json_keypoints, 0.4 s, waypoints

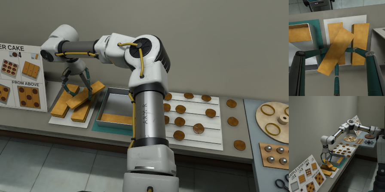R 610 145 877, 0 0 -100, 62 79 0, 68, tips 0 -41 199, 35 20 199, -35 20 199. Base. Camera 8 -210 1610, 64 9 -77, 11 -99 -2
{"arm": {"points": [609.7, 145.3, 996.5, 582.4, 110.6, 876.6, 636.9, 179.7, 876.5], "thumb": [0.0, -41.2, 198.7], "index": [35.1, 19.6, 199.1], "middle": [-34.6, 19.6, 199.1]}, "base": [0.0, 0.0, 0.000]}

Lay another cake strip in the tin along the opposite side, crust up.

{"arm": {"points": [617.9, 54.2, 996.3, 584.0, 38.2, 876.5, 650.4, 69.3, 876.0], "thumb": [0.0, -37.8, 198.6], "index": [32.6, 16.7, 198.5], "middle": [-33.0, 17.2, 199.3]}}
